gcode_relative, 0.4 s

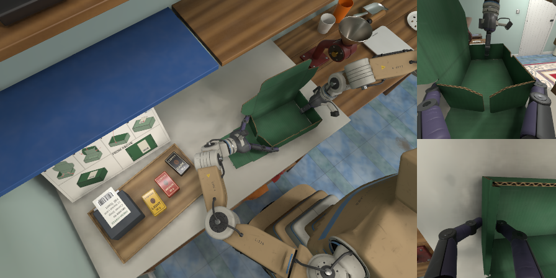R 458 -144 875, 16 12 -98, 10 99 13, 3, tips 0 -13 143, 0 6 143. L 480 63 901, -10 -97 -24, -100 10 0, 126, tips 0 85 141, 0 -88 139. Base. Camera 249 485 1874, 31 -22 -93, -57 -82 0

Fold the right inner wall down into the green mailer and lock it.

T1 G91 G1 X0.0 Y-1.4 Z0.8 A-0.1 B0.0 C0.5 S0.0
T1 M100 (index) 0.0 -0.2 -1.3
T2 M100 (index) 0.0 1.4 0.4
